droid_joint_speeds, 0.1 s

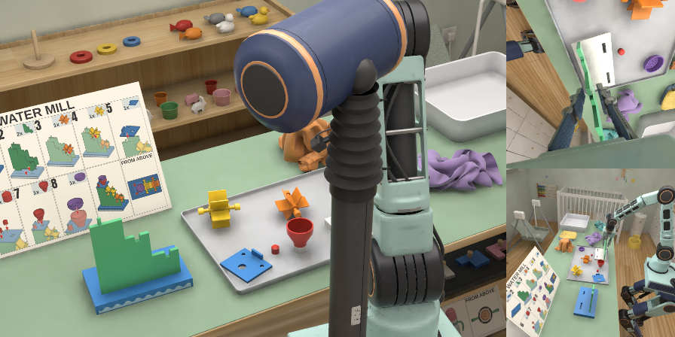R joints 9 14 1 120 -29 44 93, 442 -149 133, 7 -34 -94, 98 18 1, 30. Torso joints 274. Base. Camera -823 464 1070, 81 -22 -54, -29 -96 -3

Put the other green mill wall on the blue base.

[0.00, 0.00, 0.00, 0.00, 0.00, 0.00, 0.00, 1.00, 0.000, 0.000, 0.000, 0.00]
